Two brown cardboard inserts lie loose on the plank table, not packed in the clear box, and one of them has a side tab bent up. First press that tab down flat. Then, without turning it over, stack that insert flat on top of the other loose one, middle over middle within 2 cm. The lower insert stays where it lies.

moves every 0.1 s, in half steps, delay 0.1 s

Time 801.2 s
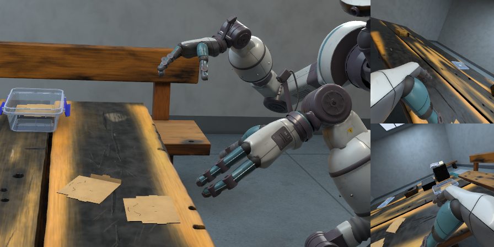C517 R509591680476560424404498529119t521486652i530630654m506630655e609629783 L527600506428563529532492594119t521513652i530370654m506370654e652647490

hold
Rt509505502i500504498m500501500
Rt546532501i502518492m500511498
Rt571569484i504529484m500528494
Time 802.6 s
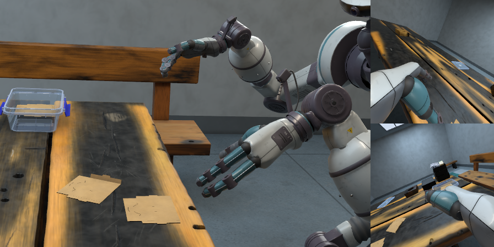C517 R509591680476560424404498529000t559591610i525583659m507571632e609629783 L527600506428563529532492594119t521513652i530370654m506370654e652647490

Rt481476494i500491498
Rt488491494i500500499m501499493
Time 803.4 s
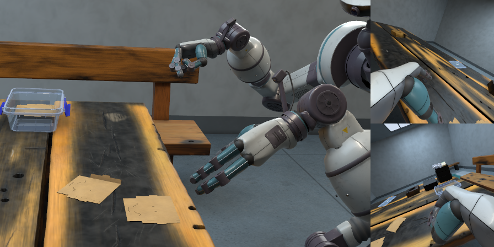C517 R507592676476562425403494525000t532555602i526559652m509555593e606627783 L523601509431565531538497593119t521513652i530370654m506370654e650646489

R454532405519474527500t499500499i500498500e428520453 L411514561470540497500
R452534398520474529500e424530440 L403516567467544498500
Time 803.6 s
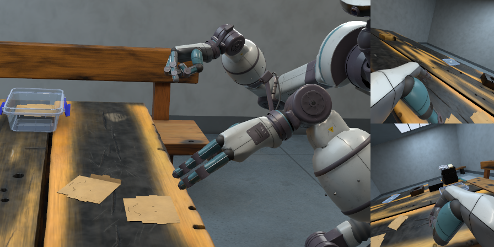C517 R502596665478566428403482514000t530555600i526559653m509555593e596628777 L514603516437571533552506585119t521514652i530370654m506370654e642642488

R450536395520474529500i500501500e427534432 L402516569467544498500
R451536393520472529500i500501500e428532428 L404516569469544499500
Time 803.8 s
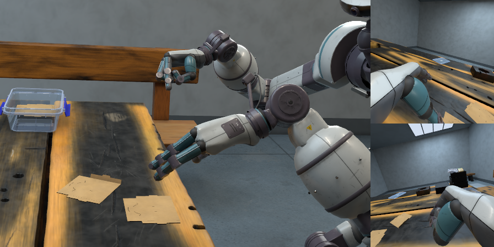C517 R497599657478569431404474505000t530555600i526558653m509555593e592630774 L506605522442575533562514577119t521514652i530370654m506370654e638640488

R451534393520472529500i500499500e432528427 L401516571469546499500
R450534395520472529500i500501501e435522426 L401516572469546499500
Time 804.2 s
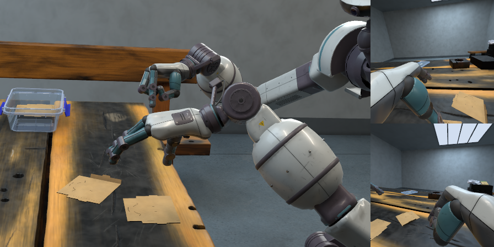C517 R485608632477576440414455476000t530555600i526560654m509555593e572635755 L483609539457585530586528543119t521514652i530370654m506370654e615632492

R453536394519472529500 L403516573469546499500
R452536396519474529500i500499500 L405518572469544499500
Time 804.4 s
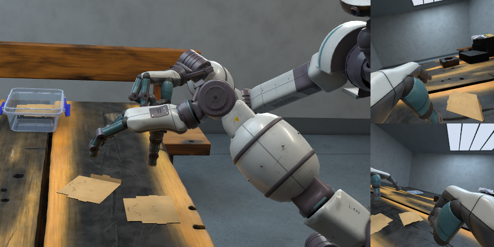C517 R481611623475578443420450467000t530555600i526559653m509555593e569635751 L475611544461588526590531530119t521514652i530370654m506370654e610631494

R455538401517476526500i500498500 L408522568471540498500
R458540410516478524500i500499500 L417528561475536499500
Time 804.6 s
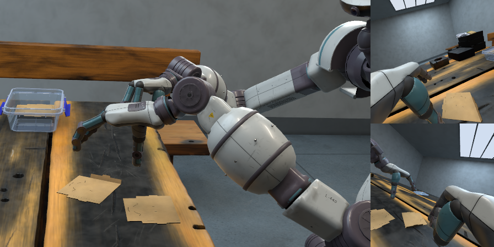C517 R476616612473580446429446455000t530555600i526559653m509555593e562635743 L465613552467592522594532511119t521514652i530370654m506370654e600627498

R462544419513482519500i500501500e454478451 L426536553479530500500
R465546429510486516500e455460468 L436546545483524501500
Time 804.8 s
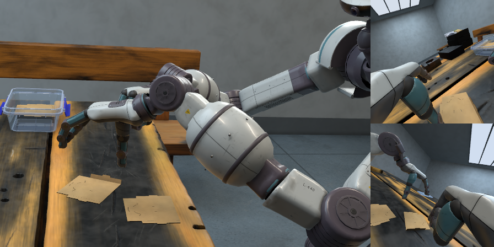C517 R471620603471581449438444446000t530554600i526559654m509555593e556633736 L456616558471594517595531495119t521514652i530370654m506370654e591623503

R469548436507488512500e457450477 L444552541487518500500
R473546446505490510500e460448480 L452550536489514501500
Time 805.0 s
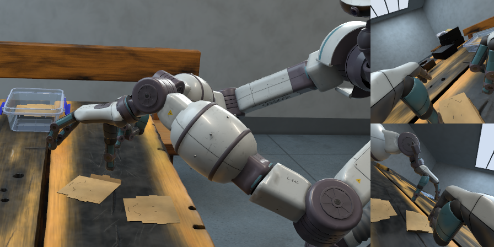C517 R467625595469582451444443440000t530554600i526559654m509555593e551629733 L449621563472595513594529484119t521514652i530370654m506370654e585622508

R475542453504492507500e462450480 L460546530491512502500
R481532465505494506500e472462481 L471536520494510500500
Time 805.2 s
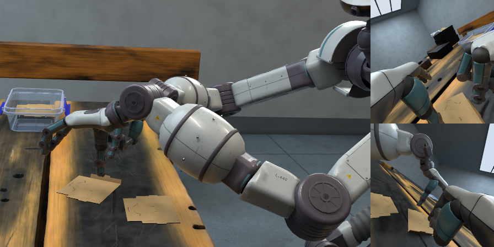C517 R463631588467582452449443436000t530554600i526559653m509555593e545621729 L443627567474596510593528476119t521514652i530370654m506370654e580621514

R489520476e484482483 L479524515496506501500
R494508486501498502500 L489510509
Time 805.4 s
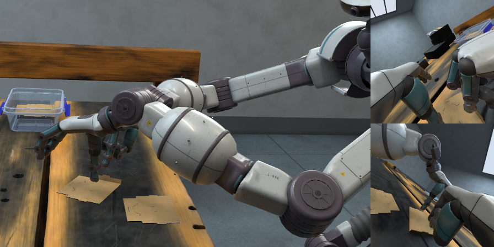C517 R461635584467582453452443434000t530554600i526559653m509555593e543618728 L440631569474596509592527472119t521514652i530370654m506370654e578621516

R497504495
R500500500
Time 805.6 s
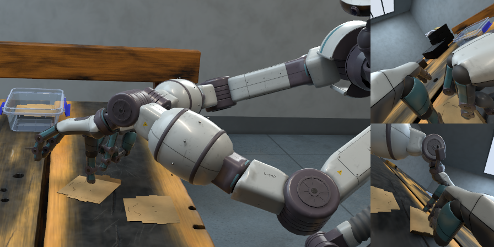C517 R460635583467582454452443433000t530554600i526559653m509555593e543618727 L439632570474596508592527472119t521514652i530370654m506370654e578621517

hold
hold
R499506498 L499506498
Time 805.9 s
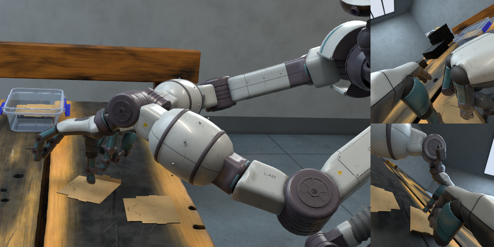C517 R460635583467582454453443433000t530554600i526559653m509555593e543618727 L439632570474596508592528472119t521514652i530370654m506370654e578621517

R498518493 L496514493
R497528491e498506491 L495522490
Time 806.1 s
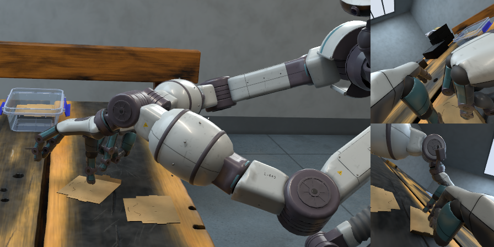C517 R460636583467582453453443433000t530554600i526559653m509555593e543619727 L439632570474596508592528472119t521514652i530370654m506370654e578621517

R494532492e495496496 L497524491
R495528494e496494499 L499524496
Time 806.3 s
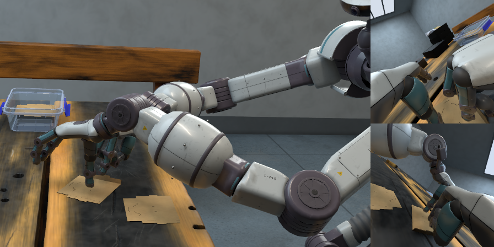C517 R460640582467582454453443433000t530554600i526559653m509555593e542619726 L438635568474596509592528472119t521514652i530370654m506370654e578623517

R499520498e501500498 L501520498
R500516500e502506499 L500516500
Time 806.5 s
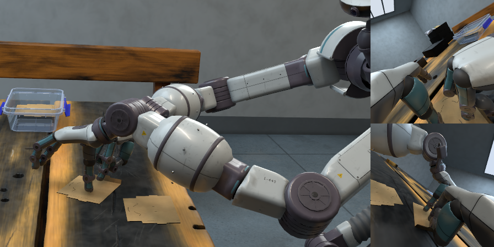C517 R459642581467582453453443433000t530554600i526559653m509555593e542619725 L438637568474596509592528472119t521514652i530370654m506370654e579623517

R500514500e502506499 L500516500
R500510500
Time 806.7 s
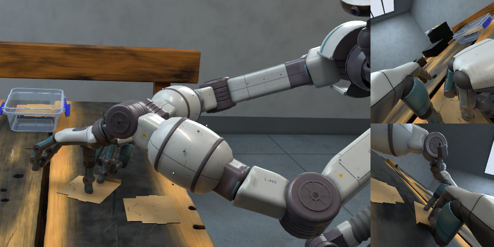C517 R459644581466582453453443433000t530554600i526559653m509555593e542619725 L438638568474596508592527472119t521513652i530370654m506370654e579623517

hold
Ri499502501 L501516498499500502500
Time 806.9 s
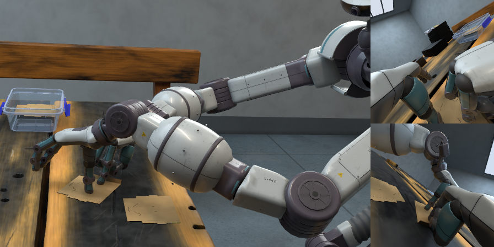C517 R460644581466582453453442433000t530554600i526559653m509555593e542619725 L438638568474596508592527472119t521513652i530370654m506370654e579623517

Lt501501500
hold
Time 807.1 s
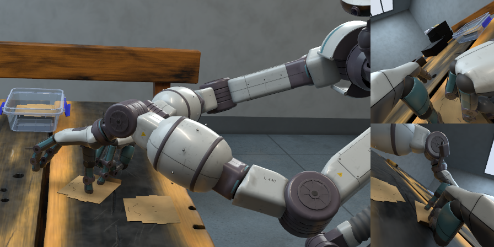C517 R460644581466582453453442433000t530554600i526560654m509555593e543619725 L439638568475596508592526471119t521513652i530370654m506370654e578623518

R498502499i500501500 L499512498t501502499
R498500499i500499500 L499510498t501503499
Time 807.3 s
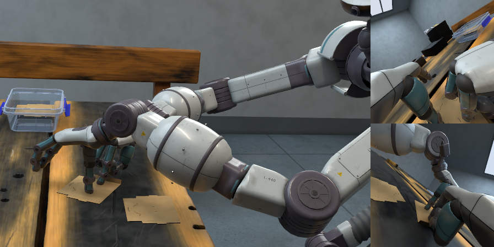C517 R460644582466582453453443433000t530554600i526560654m509555593e543619725 L439638568475597507592526471119t521513652i530370654m506370654e578623518

R499498504
R501498511
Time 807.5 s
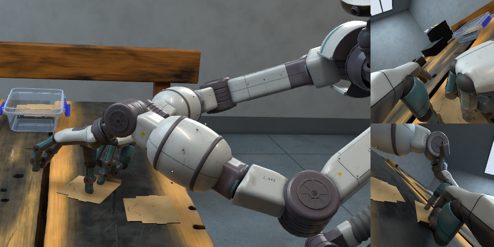C517 R460644582467582453453443433000t530554600i526560654m509555593e543619725 L438638568475597508592526471119t521514652i530370654m506370654e578623518

R504498516 L500510500
R506500516
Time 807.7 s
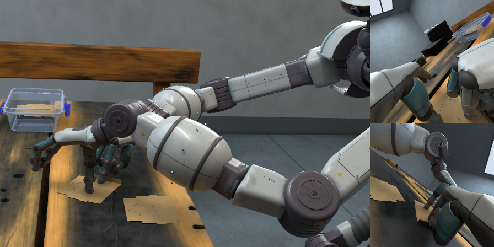C517 R460644583466582454453443433000t530554600i526560654m509555593e543619727 L438638568475597508592526471119t522514652i530370654m506370654e578623517

R504500516
R504502516 L501510498
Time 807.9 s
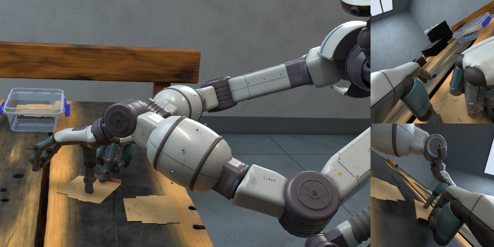C517 R461644585466582453453443433000t530554600i526560654m509555593e544619728 L438638568475596508592526471119t521514652i530370654m506370654e578623518

R503504518
R504506516
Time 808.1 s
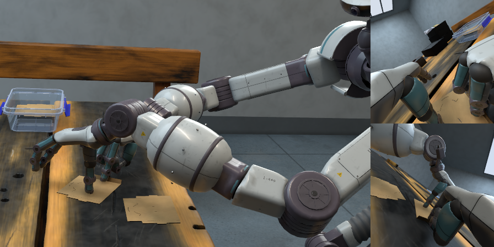C517 R461644587466582453453443433000t530554600i526560654m509555593e544619730 L438638568475596508592526471119t521514652i530370654m506370654e578623518

R504506516 Lt501502499
R504504516i500498499
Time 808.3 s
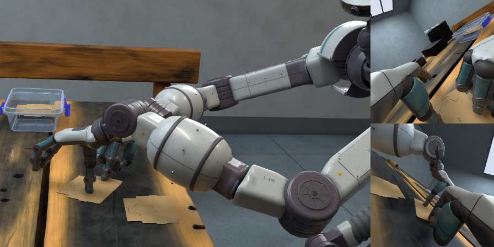C517 R462644588466582453453442433000t530554600i526561654m509555593e545619732 L438638568475596508592526471119t521514652i530370654m506370654e578623517

R504504516 Lt501501499
R502504513i501497499
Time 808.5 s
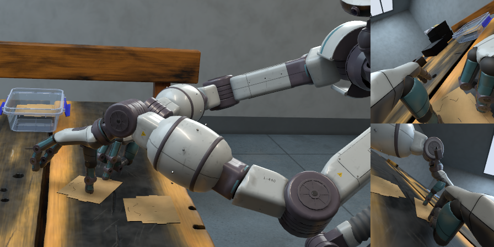C517 R462644590466582453453442433000t530555600i526560654m509555593e546618733 L438638568475596508592526471119t521514651i530370654m506370654e578623517

R502504509 Lt501500500
Ri501495498 Lt503498501
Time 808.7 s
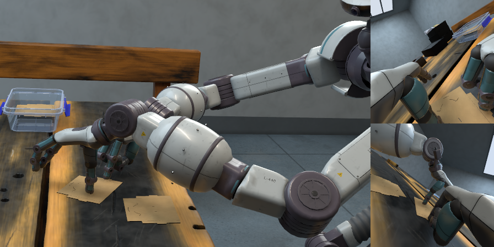C517 R463644592466582453453442433000t530555600i526561654m509555593e546618735 L438638568475596508592526471119t522514651i530370654m506370654e578623517

Ri500496499 Lt503497501
Lt502495501
L498510499501500502500t502494501
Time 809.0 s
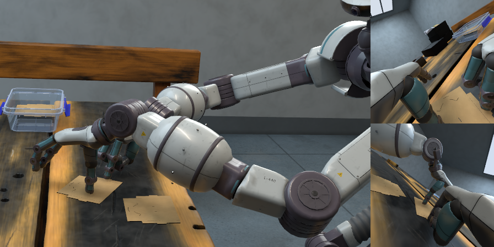C517 R463644592466582453453442433000t530555600i526560654m509555593e546618735 L439638568475596508592526471119t522514651i530370654m506370654e578623517

L498510501
Ri500498499 L498510501
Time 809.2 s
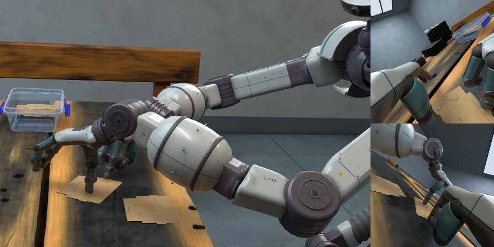C517 R463644592466582453453443433000t530555600i526560654m509555593e546618735 L439638568475597508592526471119t523511652i530370654m506370654e578623517

Lt500497501
Ri500497499 Lt500497501
hold
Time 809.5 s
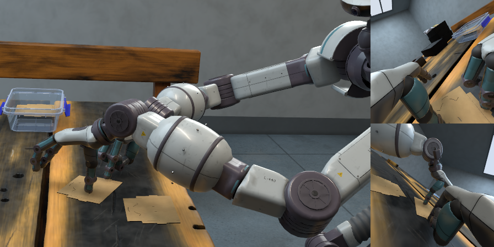C517 R463644592466582453453443433000t530555600i526560654m509555593e546618735 L439638568475597508592526471119t523510652i530370654m506370654e578623517

Ri501496498
Ri500497499
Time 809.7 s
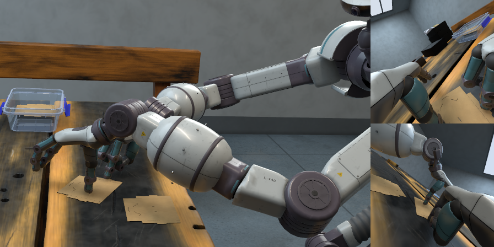C517 R463644592466582453453443433000t530555600i526560654m509555593e546618735 L439638568475597508592526471119t523510652i530370654m506370654e578623517

Ri500497499
Ri500499499
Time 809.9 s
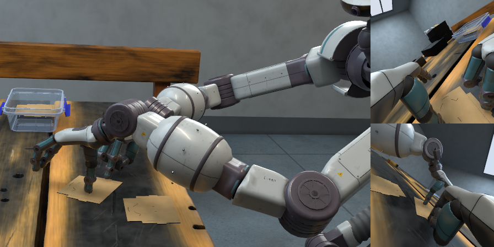C517 R463644592466582453453443433000t530555600i526559653m509555593e546618735 L439638568475597508592526471119t523510652i530370654m506370654e578623517

Ri500498499 Lt500497500
hold
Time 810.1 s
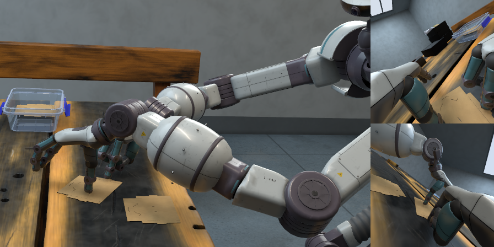C517 R463644592466582453453443433000t530554600i526559653m509555593e546618735 L439638568475596508592526471119t522510652i530370654m506370654e578623517

Ri500499499
Ri500500499 Lt500497501
hold
Ri500501500
R498496499 Lt500498500
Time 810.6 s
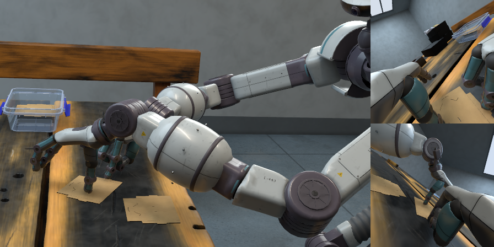C517 R463644592466582453453443433000t529554600i526559653m509555593e546618735 L439638568475597508592526471119t522509652i530370654m506370654e578623517

R500484500
R500466508498502499500i500502500 L498512499
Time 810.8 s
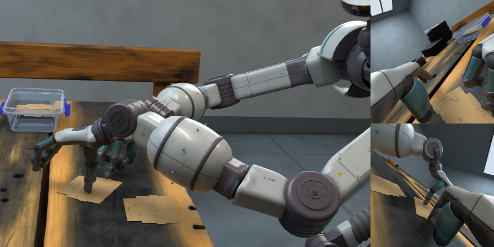C517 R463643592466582454453443433000t529554600i526559653m509555593e546617736 L439638568475597508592526471119t522509652i530370654m506370654e578623517

R501450523498504499500 Lt499497501
R498442554499510502500 L505512510
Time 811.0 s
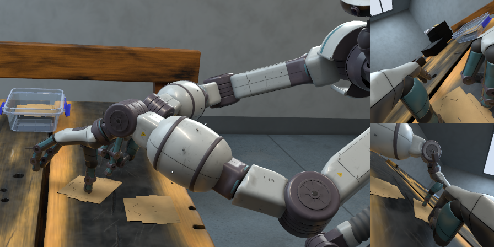C517 R463640592466582453452442434000t529554600i526559653m509555593e546617736 L439638568475597508592526471119t522509652i530370654m506370654e578623517

R497444587499516502500 L513512525
R498446610498520501500 L524512545t502498500
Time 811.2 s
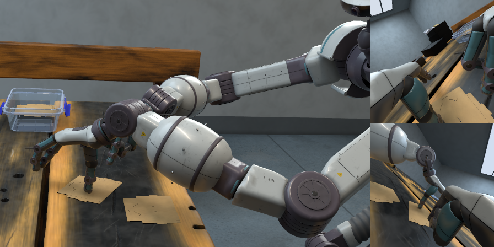C517 R463634598464581454450442436000t529554600i526559653m509555593e548615741 L439638569475597508592526471118t520509652i530370654m506370654e578623518

R498446616497522503500 L537512563t506500500
R496446616497524503500 L544512568t507500501
